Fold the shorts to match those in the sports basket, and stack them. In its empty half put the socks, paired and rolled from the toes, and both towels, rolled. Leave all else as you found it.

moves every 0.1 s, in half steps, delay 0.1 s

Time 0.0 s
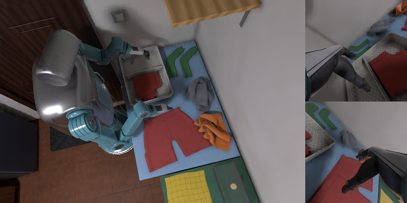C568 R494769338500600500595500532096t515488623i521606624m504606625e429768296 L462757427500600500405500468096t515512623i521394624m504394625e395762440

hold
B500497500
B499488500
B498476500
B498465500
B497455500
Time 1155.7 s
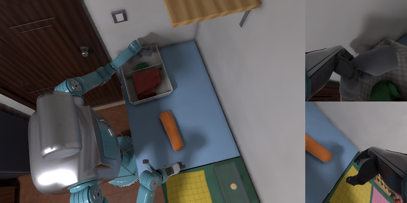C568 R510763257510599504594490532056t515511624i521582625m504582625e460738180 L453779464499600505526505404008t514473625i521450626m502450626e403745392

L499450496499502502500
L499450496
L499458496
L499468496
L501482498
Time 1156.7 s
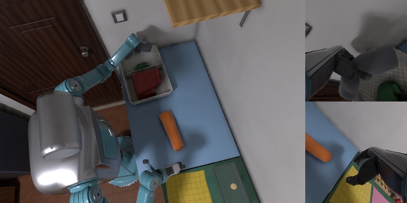C568 R510763257510599504594490532056t515511624i521582625m504582625e460738180 L453764462499600505525505403008t514473625i521450626m502450626e404742395

hold
hold
hold
L505494485498504499500
L508490467498508499500
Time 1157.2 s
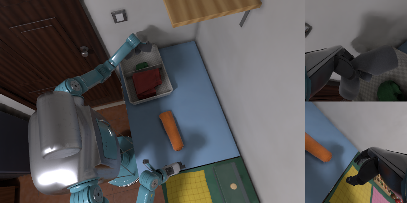C568 R510763257510599504594490532056t515511624i521582625m504582625e460738180 L453764462498600505525505403008t514473625i521450626m502450626e404742395

L513486445500512500500
L516484430500516500500e486518485
L519482422498518499500t504467488e488516486
L519482422498518499500i498520490
L518484424498518499500
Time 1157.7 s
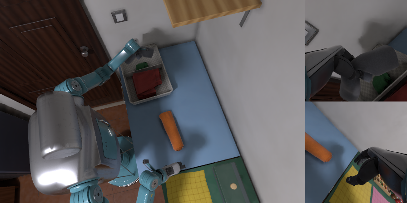C568 R510763257510599504594490532056t515511624i521582625m504582625e460738180 L457760448500600505514505401008t515473625i521450626m502451626e402746392

L519488422497520501500
L521488423497520501500
L521490423497518501500e520524462
L518492424498518499500e540538427
L519494422498518499500e548540408
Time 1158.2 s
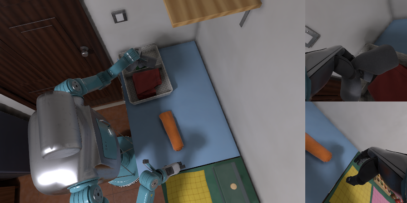C568 R510763257510599504594490532056t515511624i521582625m504582625e460738180 L462756427500600504497504400008t516473625i521450625m502451626e403751385

L519496422497520501500e540530414
L518500424499520502500e528522427
R500500500 L518502424499522502500e516518436
L519502422497524501500e512514443
L521502421497524501500e508512448
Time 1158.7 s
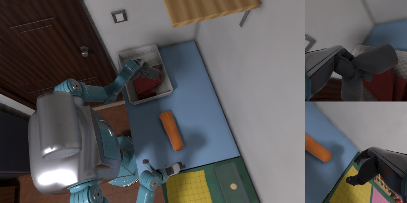C568 R510763257510599504594490532056t515511624i521582625m504582625e460738180 L467756407501600503479503402007t518473625i521450625m502451626e412759364

L521504423500524500500e505510453
L519504422500524500500e501508456
L519504422497524501500e500506460
L519504420497524501500
L519506422497524501500
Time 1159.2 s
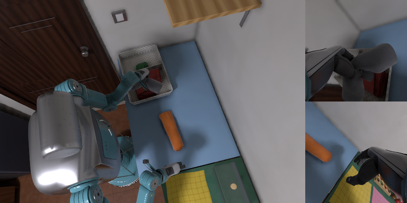C568 R510763257510599504594490532056t515511624i521582625m504582625e460738180 L473757384501600502457502410007t519473625i521450625m502452626e413762350

L519506422497524501500
L521506423498524499500e497502478
L519506422498524499500i497520491e497502484
L517508421497524501500e497502489
L517508421497524501500e499500489
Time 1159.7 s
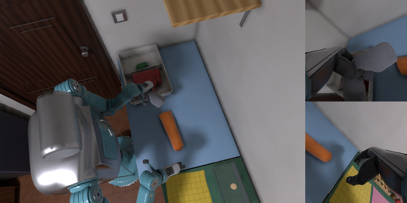C568 R510763257510599504594490532056t515511624i521582625m504582625e460738180 L478758364501600501439501421007t520473625i522450625m502452626e412762344

L516508423498524499500e500500494
L516508423498524499500t498466488e503500499
L516510425497524501500e507498504
L516512425497524501500e509496511
L514514425498524499500e508496509
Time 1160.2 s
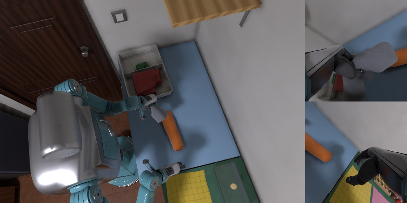C568 R510763257510599504594490532056t515511624i521582625m504582625e460738180 L483761343500600500423500436007t521473625i522451625m502453625e413762345

L510518423498524499500e508496509
L508522423498524499500e506498502
L507526425500522500500m503509495e502500492
L509526425500524500500e504498493
L507528425498524499500e508496501
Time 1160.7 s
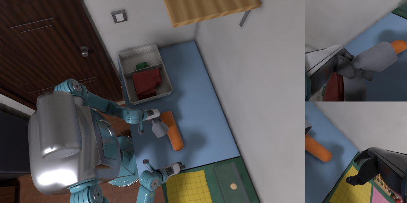C568 R510763257510599504594490532056t515511624i521582625m504582625e460738180 L485766325500600500413500451006t522473625i522451625m503453625e415761345

L506530428498522499500e507498498
L504526440498518499500e508498501
L503518457498514499500e512494508
L501510477e510494509
L500504494499504502500e503498505
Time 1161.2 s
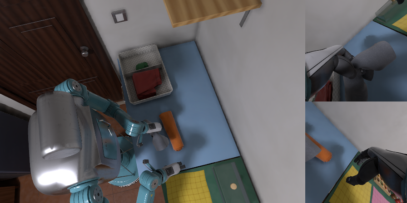C568 R510763257510599504594490532056t515511624i521582625m504582625e460738180 L487773308500600500406500467006t523473625i522451625m504453626e418760345

L500500500
L500498500500502500500
hold
hold
hold
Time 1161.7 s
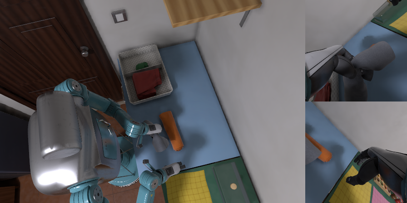C568 R510763257510599504594490532056t515511624i521582625m504582625e460738180 L487773307500600500405500468006t523473625i522451625m504453626e418760345

hold
hold
hold
hold
hold
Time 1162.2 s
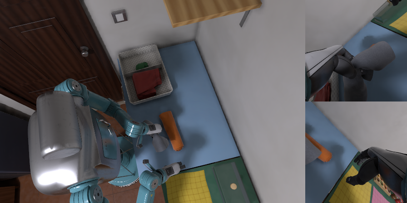C568 R510763257510599504594490532056t515511624i521582625m504582625e460738180 L487773307500600500405500468006t523473625i522451625m504453626e418760345

hold
hold
L504512501
L508524502
L511536504500502500500
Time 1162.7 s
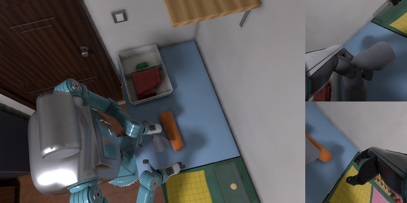C568 R510763257510599504594490532056t515511624i521582625m504582625e460738180 L487775308500600500405500468006t523473625i522451625m504453626e417760345

L511542504
L510544503
L506542502
L504536501
L500532500
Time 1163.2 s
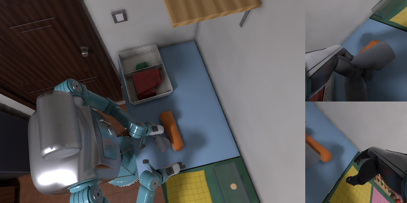C568 R510763257510599504594490532056t515511624i521582625m504582625e460738180 L490786308500600500405500469006t523473625i522451625m504453626e414761347

L492528498
L485524495497502501500
L473520491496502505500
L462518488498502508500
L458516487498500508500e479508502
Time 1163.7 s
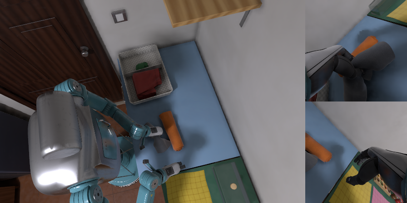C568 R510763257510599504594490532056t515511624i521582625m504582625e460738180 L487792307498600499405498469006t523473625i522451625m504453626e410763347

L458514487498500508500e481506500
L462514488497500510500e482506498
L462514488497502510500
L464514488497502510500t496466488
L466516489497500510500
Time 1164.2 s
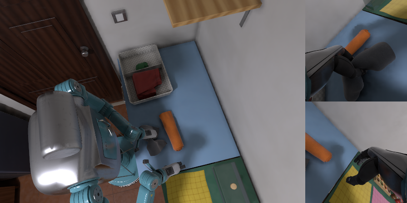C568 R510763257510599504594490532056t515511624i521582625m504582625e460738180 L476796304491600496405490469006t523474625i521451625m504453625e405764346

L470522490497500510500
L473528491498500508500
L479526493
L487520496499500504500
L492512498
